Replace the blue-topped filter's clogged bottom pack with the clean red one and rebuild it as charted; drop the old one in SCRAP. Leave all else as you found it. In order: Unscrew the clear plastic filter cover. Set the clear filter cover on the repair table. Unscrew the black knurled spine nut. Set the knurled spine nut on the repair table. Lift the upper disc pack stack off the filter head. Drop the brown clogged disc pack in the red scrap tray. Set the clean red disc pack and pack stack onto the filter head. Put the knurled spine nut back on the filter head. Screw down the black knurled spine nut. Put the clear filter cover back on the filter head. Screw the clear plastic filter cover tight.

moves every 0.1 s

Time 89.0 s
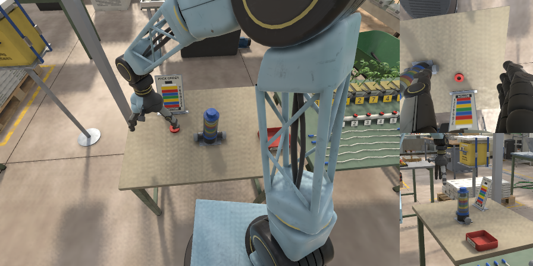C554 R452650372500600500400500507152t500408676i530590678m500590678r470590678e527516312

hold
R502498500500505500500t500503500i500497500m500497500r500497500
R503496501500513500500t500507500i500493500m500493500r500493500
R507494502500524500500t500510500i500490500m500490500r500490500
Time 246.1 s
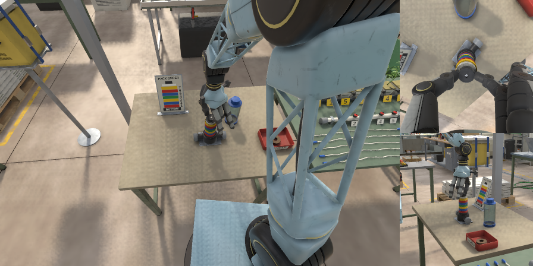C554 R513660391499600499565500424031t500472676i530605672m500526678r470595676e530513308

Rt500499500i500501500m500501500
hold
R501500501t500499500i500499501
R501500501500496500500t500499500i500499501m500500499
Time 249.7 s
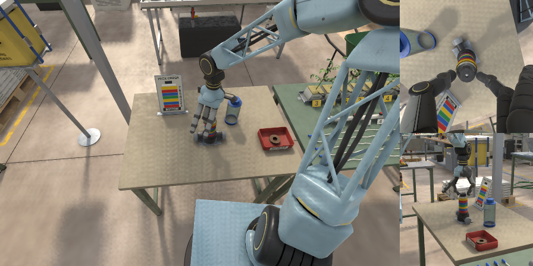C554 R513660391500600500456500410045t500465676i530622659m500533678r470625657e570518321

hold
hold
Rt500504500i500503498m500496500
Rt500508500m500493500
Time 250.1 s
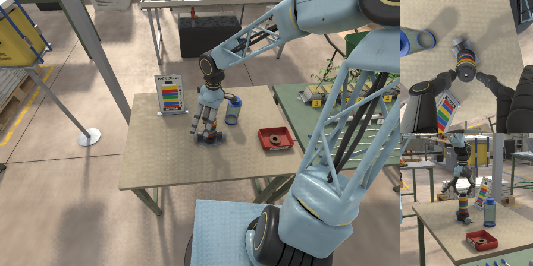C554 R513660391500600500456500410041t500466676i530623658m500531678r470625657e570518321

Rt500511500m500490500
Rt500512500m500489500
Rt500504498i500500501m500494498r500499501
Rt500509496i500494505m500485494r500496504
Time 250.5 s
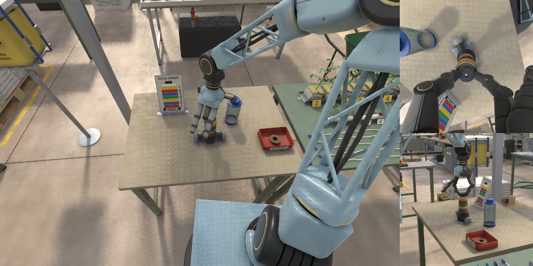C554 R513660391500600500456500410031t500472677i530625657m500526679r470625657e570518321

Rt500514494i500493506m500477490r500492507
R500500500500503500500t500515494i500490508m500477491r500492507
R501499500500520500500t500517494i500493505m500476491r500492507
R501499500500538500500i500496503r500491507
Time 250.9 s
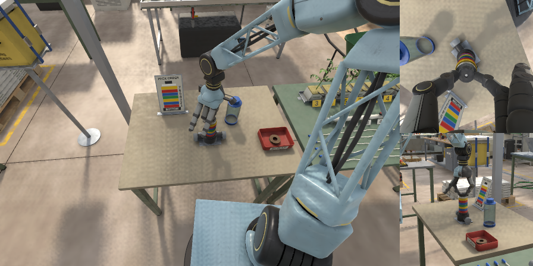C554 R513660391500600500439499421029t500473676i530609670m500525678r470615665e569518321

R500499500500546500500t500516495i500498501
R500499500500547500500r500494504
R500499499500547499500
R500499499500547499500
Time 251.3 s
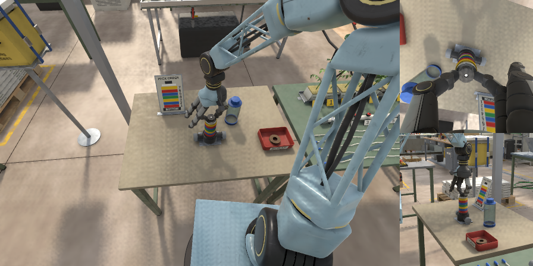C554 R513660391500600499402500481029t500472676i530603673m500525678r470608670e561515318

R500499499500547500500i500504497r500497502
R500499499500546500500
R500499499500545499500
R500499499500544499500
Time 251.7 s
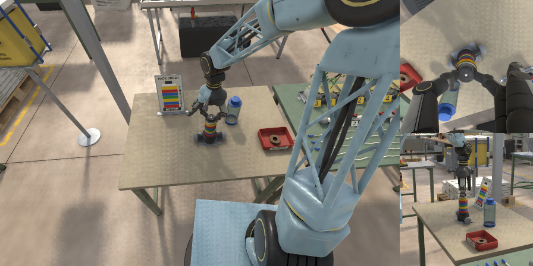C554 R514660391500600499413500549029t500472676i530602674m500525678r470605672e555514316

R500500499500544500500
R499499499500545500500
R499499499500545499500
R499500499500544499500
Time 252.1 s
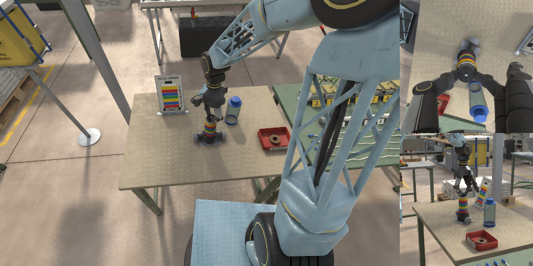C554 R514660391500600499463500593029t500472676i530602674m500525678r470605672e549513314

R499499499500544500500
R499499500500545500500
R499500500500545500500
R499500500500544499500
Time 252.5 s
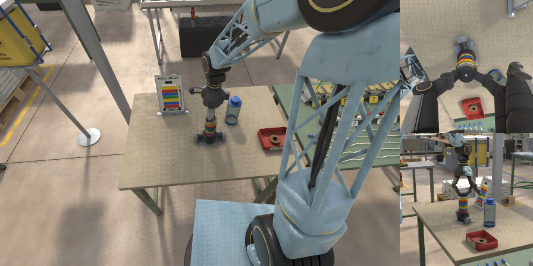C554 R514660391499600500530501595029t500472676i530602674m500525678r470605672e545513312

R499500501500544499500
R499500501500545500500
R499500501500545500500
R499500501500545500500
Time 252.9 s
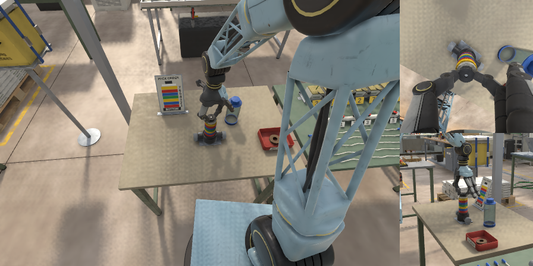C554 R514660391500600499583501556029t500472676i530602674m500525678r470605672e540513311

R499500501500545500500
R499500502500545500500
R499500502500545499500
R500500502501545499500
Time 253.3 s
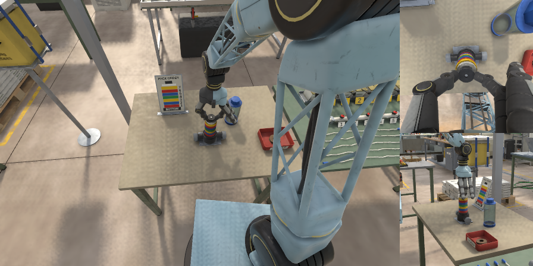C554 R514660391500600499600500490029t500472676i530602674m500525678r470605672e535513310

R500500502501545500500
R501500502500545500500
R501500502500545500500e493501499
R501499502500536499500
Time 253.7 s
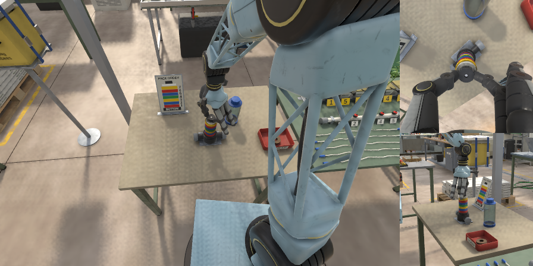C554 R514660391500600499573500431029t500472676i530602674m500525678r470605672e532513308

R501497502500519500500
R501496502
hold
hold
Rt500513497i500507496m500483495
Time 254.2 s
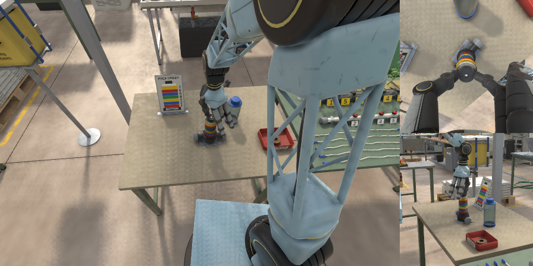C554 R513660391499600499566500425030t500473676i530602674m500526678r470605672e531513308

Rt500496503i500503498m500497501r500497501
Rt500468507i500496501m500521505r500491504
Rt500451505i500489505m500545504r500489505
Rt500444498i500494502m500553500r500490504
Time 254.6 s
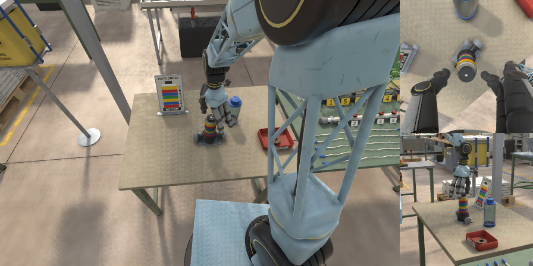C554 R514659391499600499566500425092t500440684i530592679m500555685r470596676e531513308

Rt500458493i500498500m500544495
Rt500478494i500503498m500526494r500496501
Rt500489496i500501499
Rt500493497i500503498
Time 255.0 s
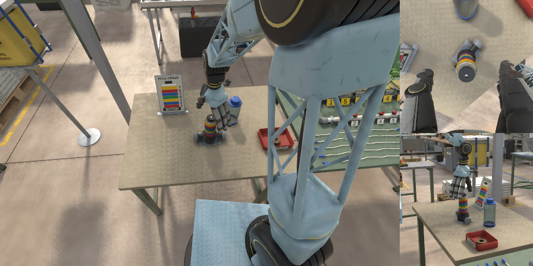C554 R514659391499600499566500424152t500410677i530585682m500590679r470590678e531513308

R501498500500495500500t500499498i500501496m500498499r500497500
R501495500500484499500t500505499i500500495m500494499r500494500
R500490500501473499500t500509500i500495496m500491500r500491500
R500486500500464500500t500510500i500495497m500491500r500490500
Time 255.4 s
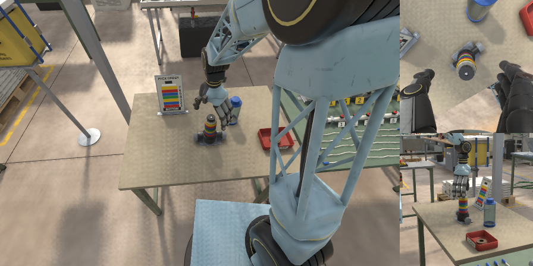C554 R514656391500600500585500447143t500415677i530581679m500582678r470582678e533512306

R502485501500458501500t500510500i500493499m500490500r500490500
R504487504500457500500t500508499i500492499m500489499r500490499
R506489506500459500500t500507499i500490499m500490499r500489499
R510491510499460500500t500506500i500490500m500490500r500489500
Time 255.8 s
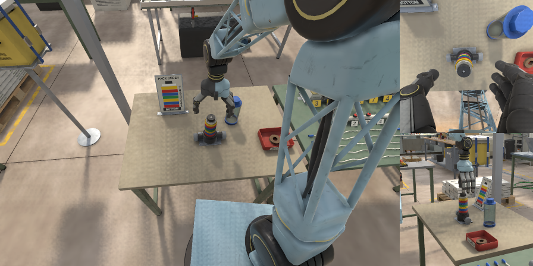C554 R516651393500600500600500509120t500425676i530570678m500569678r470568678e538510305

R514493513499461500500t500506500i500489500m500490500r500489500
R516496516500462500500t500507499i500489500m500489500r500489500
R518498518500463500500t500508499i500495500m500495500r500495500
R519500518499463500500t500509499i500495500m500495500r500495500
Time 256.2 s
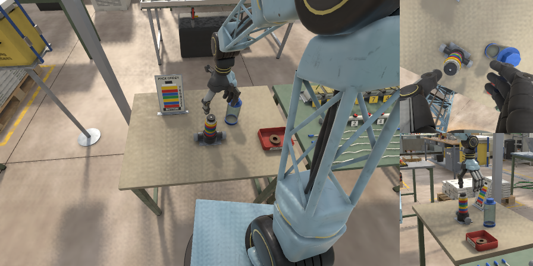C554 R523649401501600500578500562102t500433676i530560678m500559678r470558678e542511309

R520501519500463501500t500509500i500496500m500497500
R520502519500462501500t500500501i500498500m500498500
R520502519500461500500t500499500i500499500
R520504519500462500500t500501500i500498500m500499500
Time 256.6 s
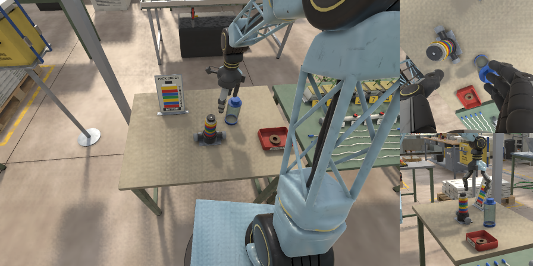C554 R532650409500600500531500595097t500436676i530557678m500557678r470556678e548514315

R520503519500462500500t500506500
R520504519500461500500t500507500i500497500m500496500r500497500
R519504519500460500500t500503500i500499500m500499500r500500501
R518505517500459500500t500502500i500499500m500499500r500499500
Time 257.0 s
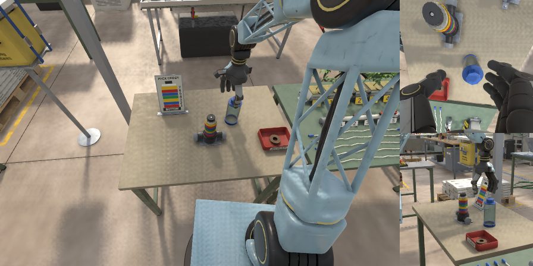C554 R540652417500600499471501596090t500441676i530555678m500554678r470555678e555517322

R517504515500458500500i500501500m500501500r500501500
R514504513500458500500
R511503511500459500500
R508503508500463501500
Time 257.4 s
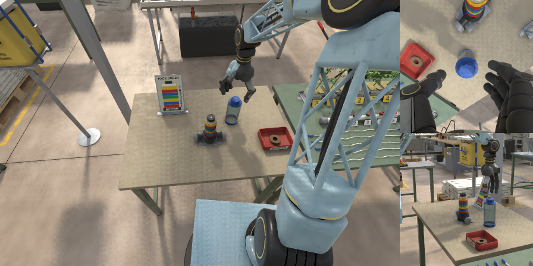C554 R546654423500600499420501560090t500442676i530555678m500555678r470555678e562521328

R506502505500470501500
R503501503501481500500
R501500501
hold
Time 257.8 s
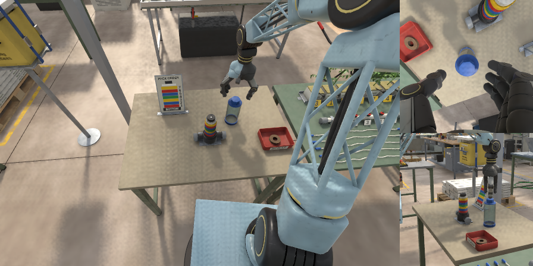C554 R547654424500600500408500540090t500442676i530556678m500555678r470555678e566522329

hold
R499507500i500499500m500499500r500499500
R498515500
R498525501499500500500t500505500i500497500m500497500r500497500
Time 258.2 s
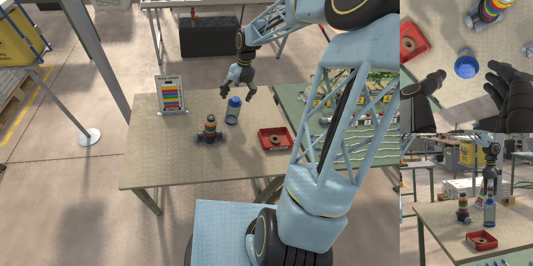C554 R547658424500600500409500540089t500442676i530555678m500555678r470555678e566523330

R499529500t500501500i500498500m500499500r500499500
R499526500t500502500m500498500r500499500
R500518500m500500501
R500511500m500500501
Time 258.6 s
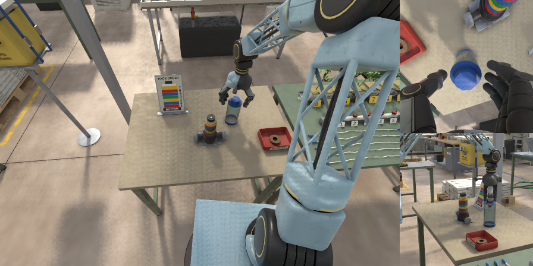C554 R547669424500600499409500540086t500444676i530554678m500553678r470553678e566527336

R500506500m500501500
R500503499
R501502499
R501501500
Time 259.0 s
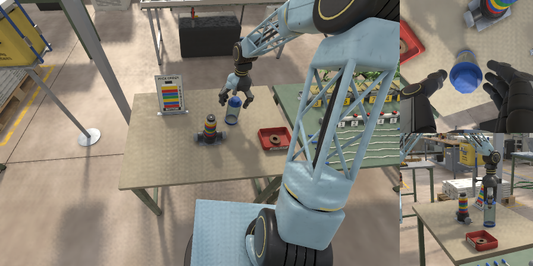C554 R547670424500600499409500540087t500444676i530554678m500554678r470553678e566528337

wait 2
Rt500502500i500498500m500498500r500498500
R500500500501499500500t500505500i500495500m500495500r500495500
Rt500508500i500491500m500491500r500491500
Rt500511500i500489500m500489500r500489500
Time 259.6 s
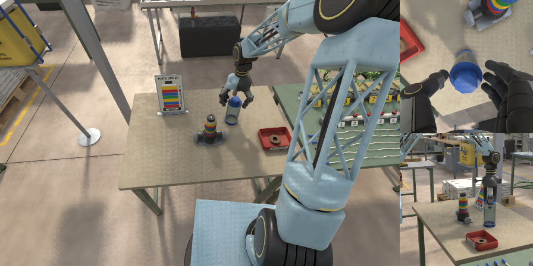C554 R547670424500600500408500540076t500449676i530548678m500548678r470547678e566527337

Rt500512500i500488500m500489500r500488500
Rt500512500i500488500m500489500r500488500
Rt500498500i500488500m500501500r500488500
Rt500501499i500498500m500499499r500498500
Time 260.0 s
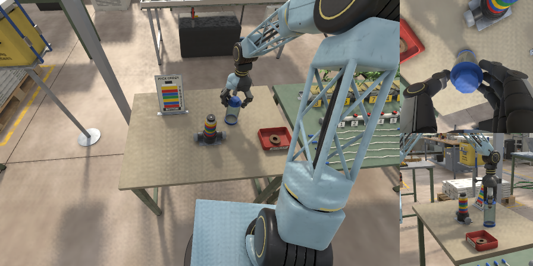C554 R547670424500600500408500540070t500452676i530534678m500546679r470534678e566527337

Rt500509498i500500499m500494498r500500499
Rt500520497i500498499m500490499r500498499
Rt500525495i500492498m500487498r500493498
Rt500522495i500491498m500486498r500492498
Rt500522495i500489498m500483498r500490498
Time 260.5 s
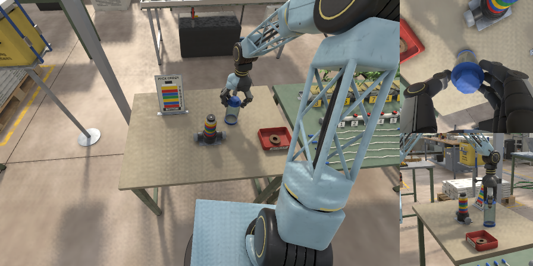C554 R547670424500600500408500540067t500457676i530536678m500547678r470536678e566527337

R500498500m500482498
R500490500500496500500
R500480500500491500500r500490498
R499466499500483500500
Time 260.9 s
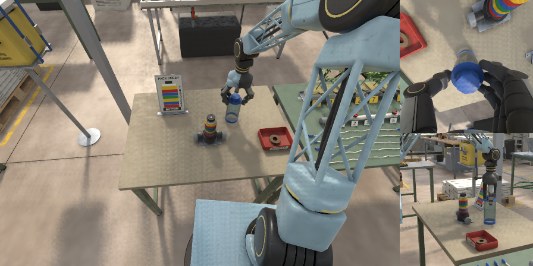C554 R547664424500600500405500530067t500457676i530535678m500547678r470535678e567526335

R498454498499475500500
R496447495499469500500
R492447492500466500500
R487448488500466500500
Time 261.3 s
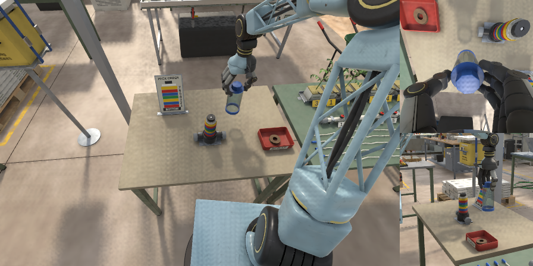C554 R544642421500600501401500483067t500457676i530535678m500547678r470535678e569519323

R482450484499466500500
R478454479499466500500
R474458475499466500500
R470464470499466500500
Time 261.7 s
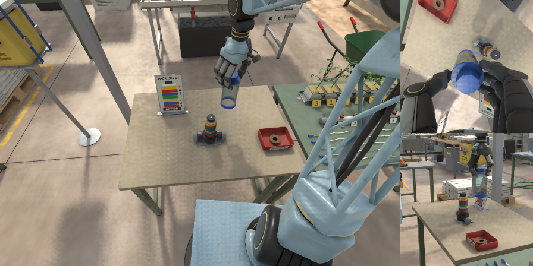C554 R534622411501600501423501436067t500457676i530535678m500547678r470535678e567512310

R467470468499466500500
R464479466499466501500
R464487465499467501500e492491475
R469497469499471500500
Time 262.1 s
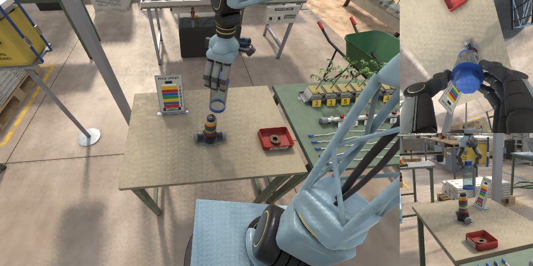C554 R519614397500600501464501407066t500457676i530535678m500547678r470535678e563507297

R476506476499476500500
R485512486499484501500
R494513494499492501500
R498508499
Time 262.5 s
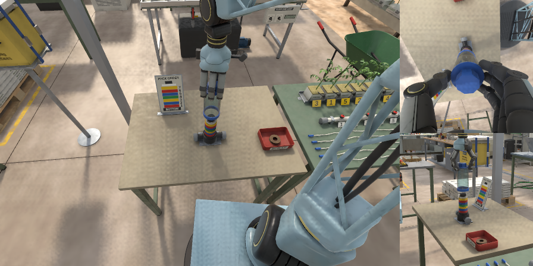C554 R513619391500600500484500401066t500457676i530535678m500547678r470535678e561507295

R499503500
hold
hold
R502506501500491500500
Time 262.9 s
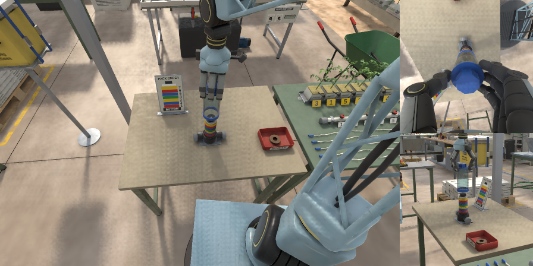C554 R513620391500600500486500401066t500457676i530535678m500547678r470535678e562507296

R502513501500481500500
R501522501500474500500
R500528500500470500500
R500532500500469500500
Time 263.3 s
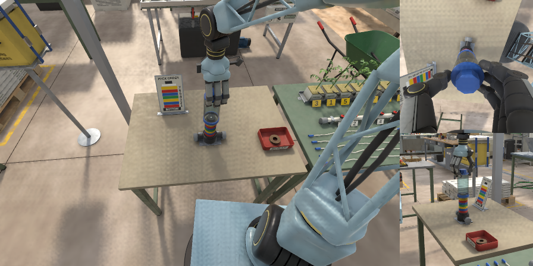C554 R513630391500600500526499404066t500457676i530535678m500547678r470535678e566509302

R500533500500470500500e527514528
R500533500501479501500e535518532
R501533500500490501500e533520532
R500531499e528521531
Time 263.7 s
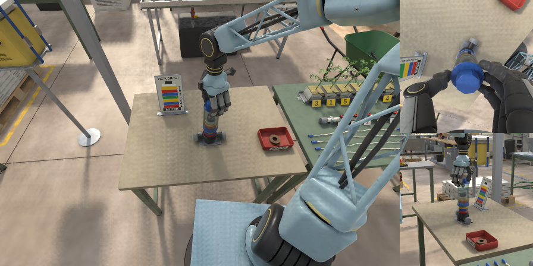C554 R513645391500600500551500414066t500457676i530535678m500547678r470535678e578517315

R499529500e524521528
R500523500501500500500e515516520
R500517499
R500511499
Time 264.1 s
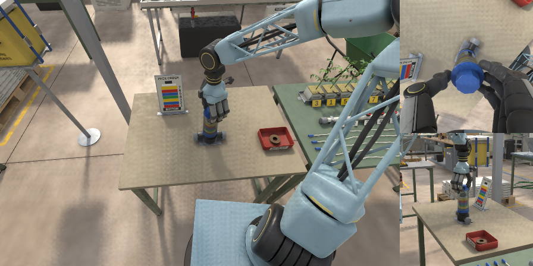C554 R513655391500600500551500414066t500457676i530535678m500547678r470535678e585523325

R500507500
R500504500
R500501500
hold
hold
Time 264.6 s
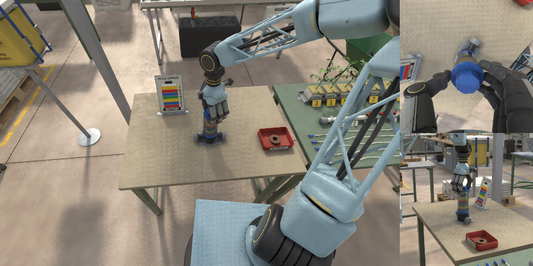C554 R513656392500600500551500414067t500457676i530535678m500546678r470535678e585524326

R501501500500521500500
R501501500501541500500
R501501500501549500500
R501501500501550500500
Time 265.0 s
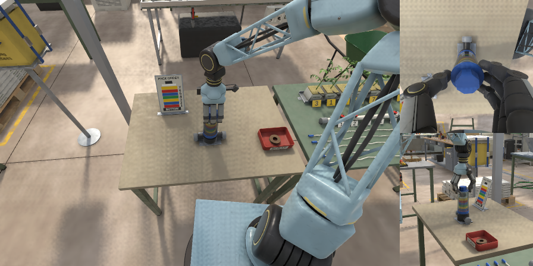C554 R514656392500600500495500400066t500456676i530535678m500546678r470535677e578520323

R501501500501549500500
R501501500501548500500
R501501500501547500500
R501501500501547500500
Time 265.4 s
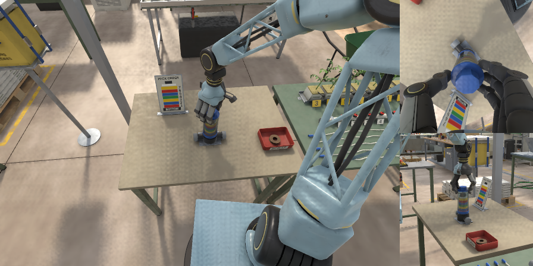C554 R514656392500600500431500428066t500456676i530535678m500546678r470535677e569516318

R501501500501547500500
R501501500500547499500
R500501500500547499500
R500501499501547499500
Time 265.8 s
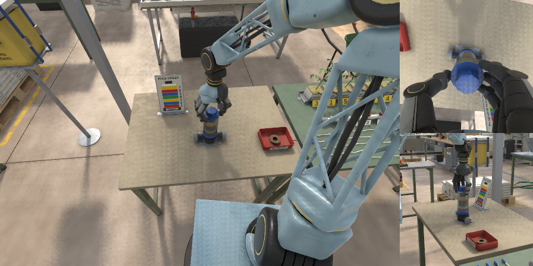C554 R514656391499600500400499491066t500456676i530535678m500546678r470535677e561514315

R500501499501546499500
R500501500500545499500
R500501500500545500500
R500501500500545499500
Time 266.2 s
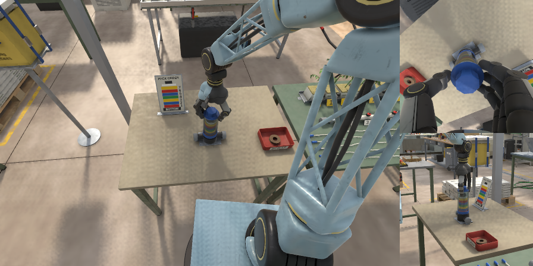C554 R514656391499600500417499556066t500456676i530535678m500546678r470535677e556513313

R500501500500545499500
R500501500500545499500
R500501500500545499500
R500501500500545500500
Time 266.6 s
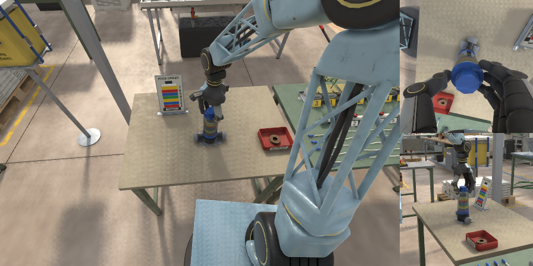C554 R514656391500600501471499596066t500456676i530535678m500546678r470535677e550512311

R500501500500545500500
R500501500500544500500
R500501501499543500500
R500501501499543500500
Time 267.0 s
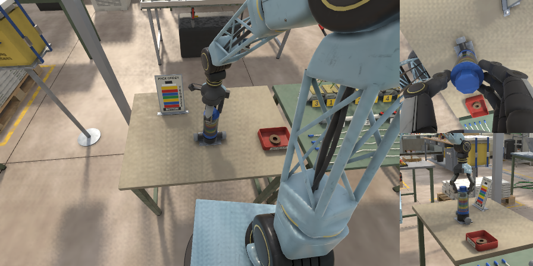C554 R514656391499600500536500593066t500456676i530534678m500546678r470534677e546511309

R500501501500543499500
R500501501500543499500
R500501501500543500500
R500501501500543501500
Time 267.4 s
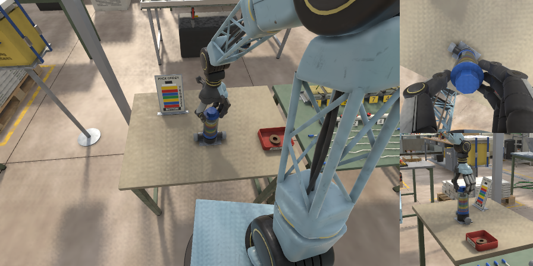C554 R513657391500600501586500551066t500456676i530534678m500546678r470534677e542511308

R501501501500543500500
R501501501500543500500
R501501501500543500500e495500500
R501500501500543500500
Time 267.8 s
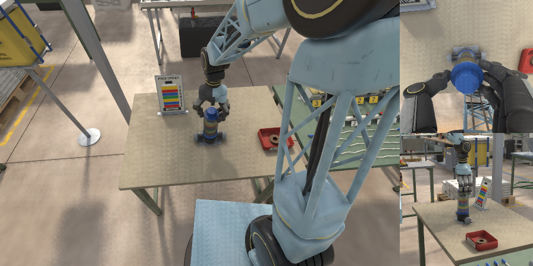C554 R513657391500600500599500488066t500456676i530534678m500546678r470534677e539512308

R501501501500543500500
R501501501500543500500
R501500501500544500500
R501500501501540500500
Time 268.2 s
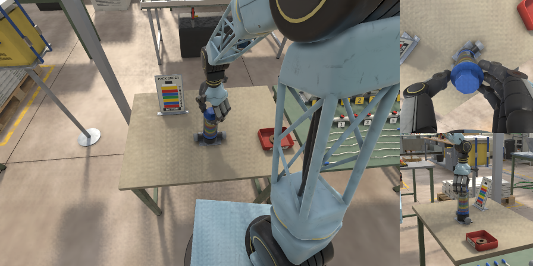C554 R513657391500600500571500430066t500456676i530534678m500546678r470534677e535512307

R501500501501527500500
R501500501500515501500
R501500501500510500500
R501500501501509500500
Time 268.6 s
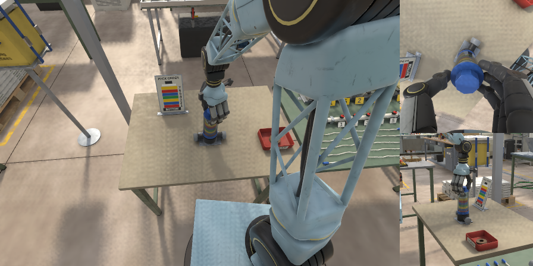C554 R513657391500600500552500415066t500456676i530534678m500546678r470534677e533512307

R501500501501509500500
R501500501500509500500
R501500501500509500500
R501500501501509501500
